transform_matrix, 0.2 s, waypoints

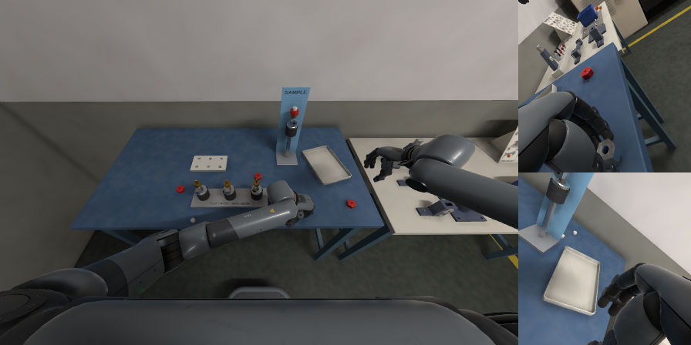R 501 -401 223, 0 1 -100, 100 0 0, 43, tips 16 17 123, 26 77 124, 6 76 124, -13 40 67. L 427 -171 29, 1 0 -100, -30 96 0, 21, tips 17 -29 123, 25 -66 125, 6 -66 124, -13 -42 57. Base. Head 0 52. Camera 126 0 697, 62 0 -79, 0 -100 0
right matrix: 0.004 1.000 -0.002 0.501 1.000 -0.004 0.006 -0.401 0.006 -0.002 -1.000 0.223; gripper: 0.043; thumb: 0.016 0.017 0.123; index: 0.026 0.077 0.124; middle: 0.006 0.076 0.124; ring: -0.013 0.040 0.067
left matrix: -0.955 -0.296 0.008 0.427 -0.296 0.955 -0.002 -0.171 -0.007 -0.004 -1.000 0.029; gripper: 0.021; thumb: 0.017 -0.029 0.123; index: 0.025 -0.066 0.125; middle: 0.006 -0.066 0.124; ring: -0.013 -0.042 0.057
base: 0.000 0.000 0.000
head: 0.000 0.907

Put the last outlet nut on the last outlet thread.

right thumb: 0.017 0.017 0.124; ring: -0.013 0.040 0.066
left matrix: -0.979 -0.192 0.074 0.424 -0.192 0.981 0.002 -0.182 -0.073 -0.012 -0.997 0.061; gripper: 0.005; thumb: 0.018 -0.037 0.121; index: 0.024 -0.059 0.123; middle: 0.006 -0.063 0.123; ring: -0.013 -0.041 0.058
